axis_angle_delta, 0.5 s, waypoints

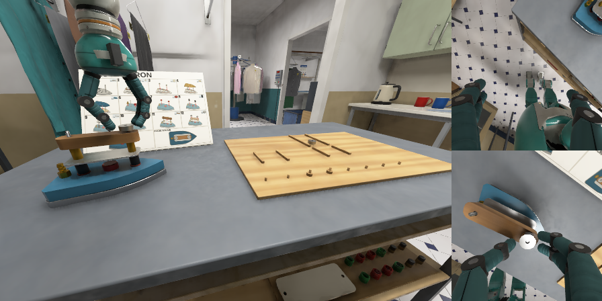R 534 -189 144, 0 1 -100, 0 -100 -1, 35, tips 0 -26 146, 12 25 146, -12 25 147. L 338 155 307, 0 0 -100, 0 -100 0, 126, tips 0 75 145, 12 -74 147, -12 -74 147. Base. Head -52 23. Camera 165 -73 211, 57 -72 -39, -78 -62 0

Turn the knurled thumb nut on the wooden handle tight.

right position: 0.0 0.0 0.1; rotation: 0.00 -0.02 1.00 28.3; gripper: 3.5; thumb: 0.0 0.0 0.0; index: 0.0 0.0 0.0; middle: 0.0 0.0 0.0
left position: 0.0 0.0 0.0
base: 0.0 0.0 0.0
head: 0.1 0.0
